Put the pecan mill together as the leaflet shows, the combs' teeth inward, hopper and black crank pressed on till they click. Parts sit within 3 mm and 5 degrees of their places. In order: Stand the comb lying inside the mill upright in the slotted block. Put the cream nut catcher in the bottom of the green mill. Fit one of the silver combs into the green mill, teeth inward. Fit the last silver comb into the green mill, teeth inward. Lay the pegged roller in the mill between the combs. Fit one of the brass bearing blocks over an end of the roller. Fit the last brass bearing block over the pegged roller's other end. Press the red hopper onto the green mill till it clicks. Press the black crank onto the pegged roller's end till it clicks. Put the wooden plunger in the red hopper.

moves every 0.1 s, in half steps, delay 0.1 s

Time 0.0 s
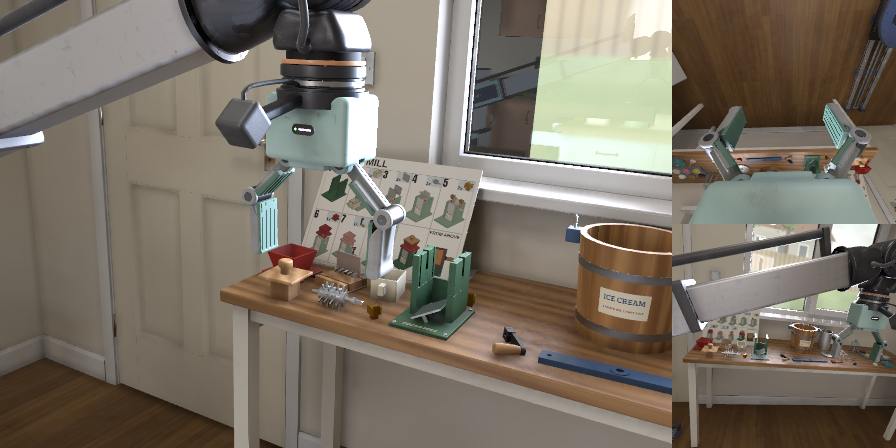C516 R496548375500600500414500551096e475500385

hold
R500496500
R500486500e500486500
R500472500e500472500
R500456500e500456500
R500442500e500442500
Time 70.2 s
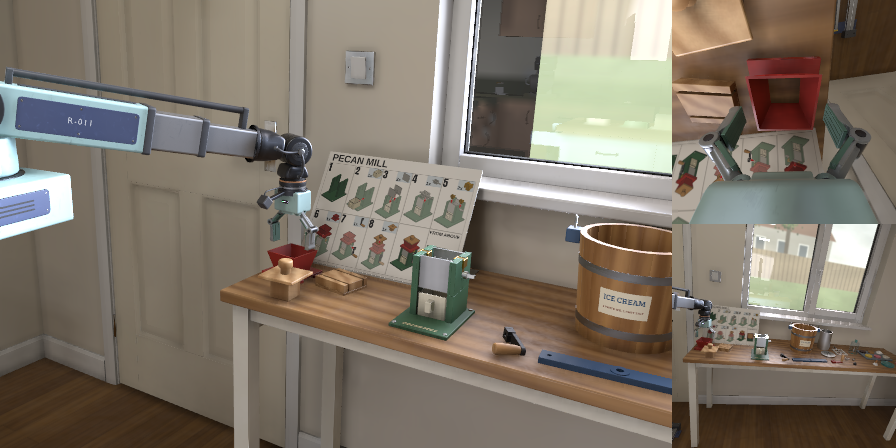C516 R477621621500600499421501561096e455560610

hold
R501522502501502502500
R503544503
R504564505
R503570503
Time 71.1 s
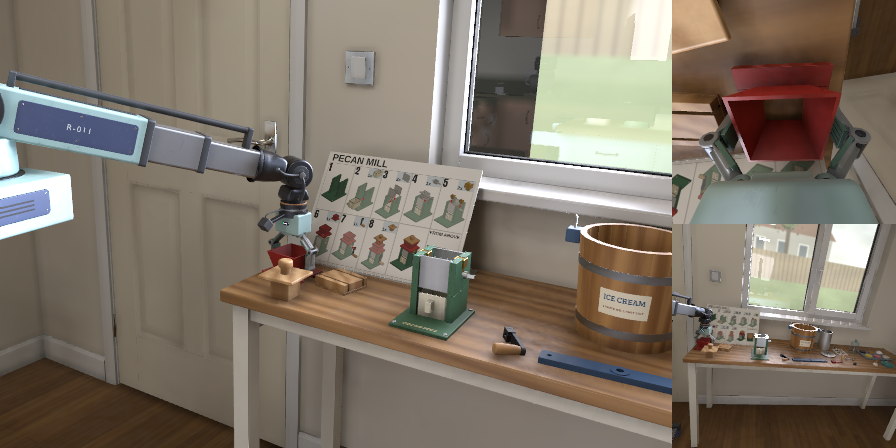C516 R477635622499600500421500561096e456572611

hold
R500502500500500500474
hold
R500500500
hold
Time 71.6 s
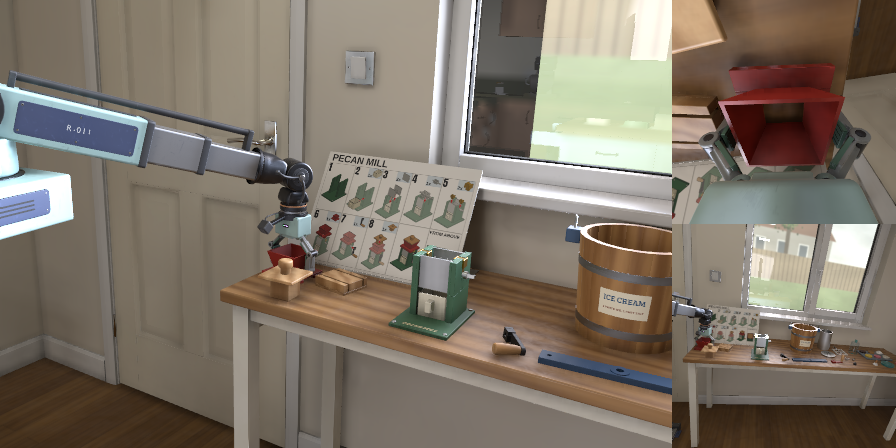C516 R477636622500600500421500561091e456572611

hold
hold
hold
hold
R508474494
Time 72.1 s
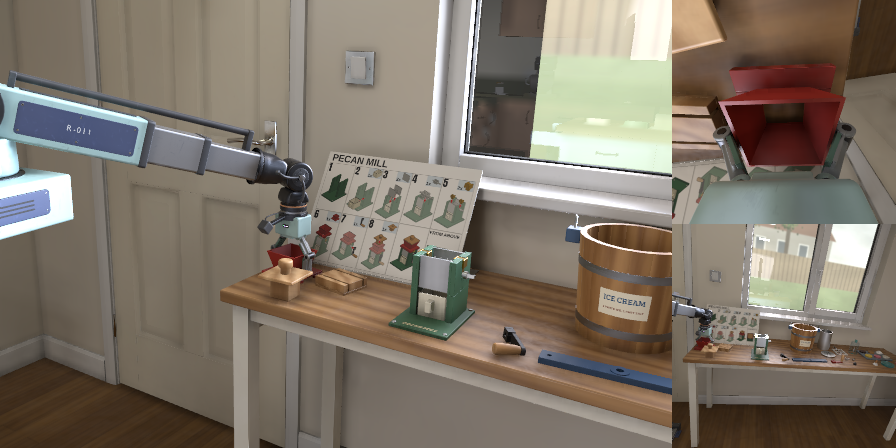C516 R477636622500600500421500561079e456572611

R517450486
R546432468500498500500
R571428451
R592430439500496500500
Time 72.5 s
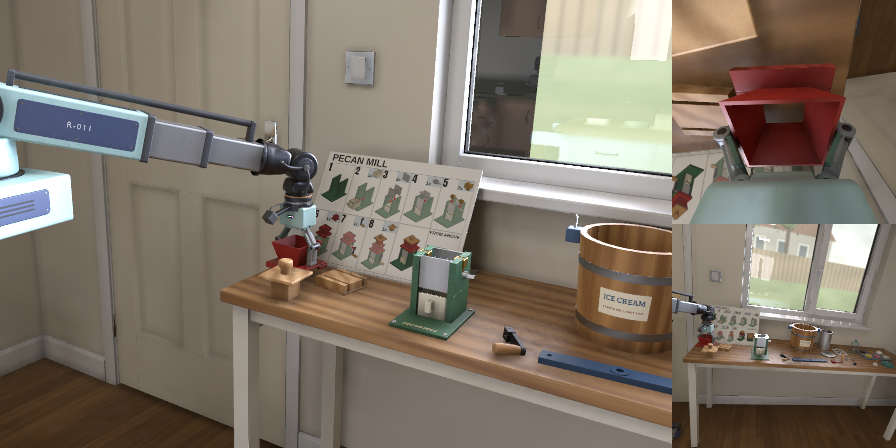C516 R483627617500600500421500561079e462565607

R600430432499496498500
R601430431499494498500
R601430428
R601430428500496500500
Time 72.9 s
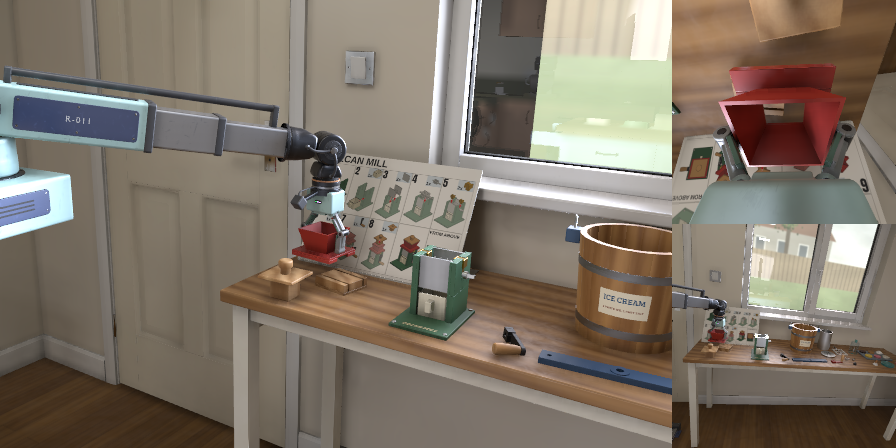C516 R500615606500600500419500559079e477555598

R601430428500496500500
R603432430500496500500
R604440429500494500500
R607450426
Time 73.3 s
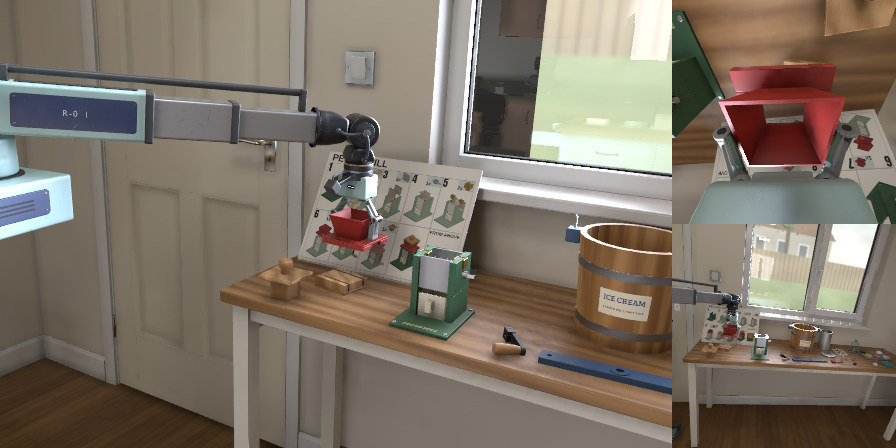C516 R518604594499600500418499557079e494545588

R610460423497496500500
R612472422497496500500
R614482421499494498500
R615492420500494500500
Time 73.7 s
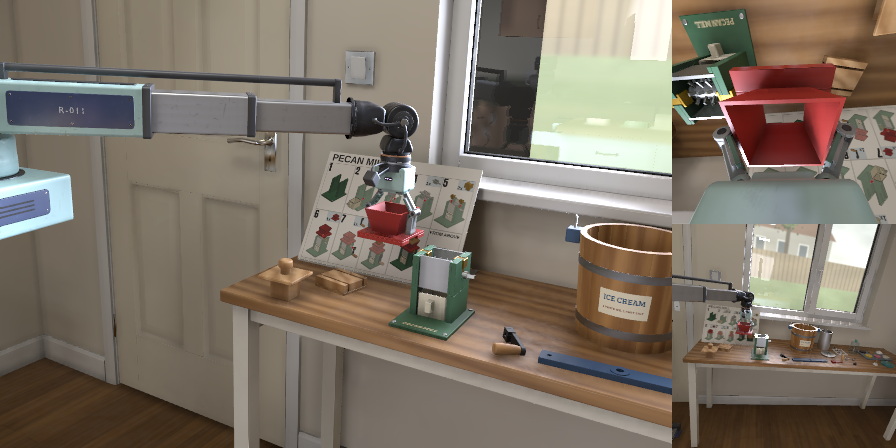C516 R537598581499600499416500554079e512541577

R614496421500494500500
R600500432
R578504447
R548512467499498498500
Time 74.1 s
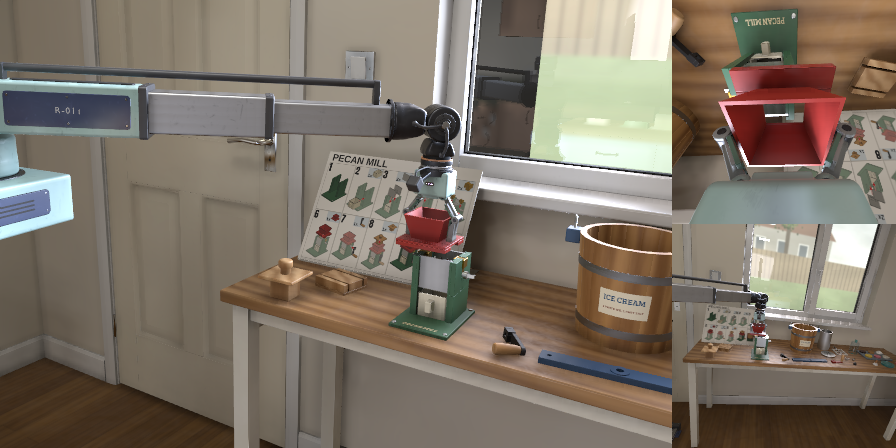C516 R554598569499600500415499552079e530541567

R523518484
R508516494
R502508499500500500500
hold
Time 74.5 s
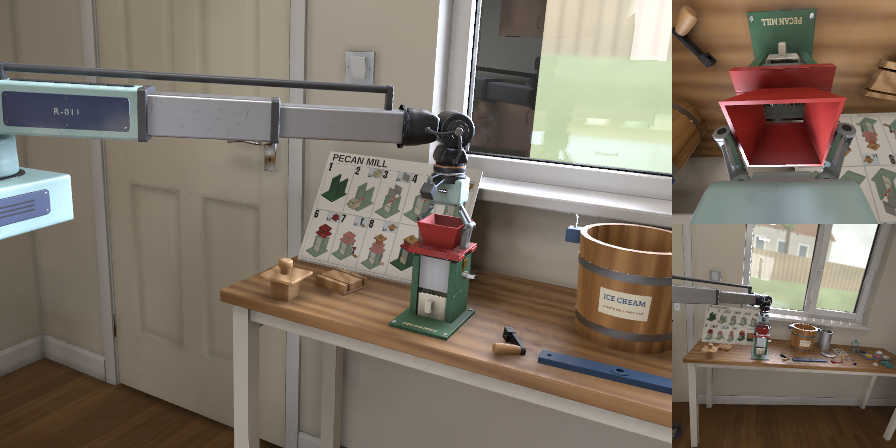C516 R557601567499600499414500551079e532543565

hold
R500504500
R498508501
R500514500
R500516500
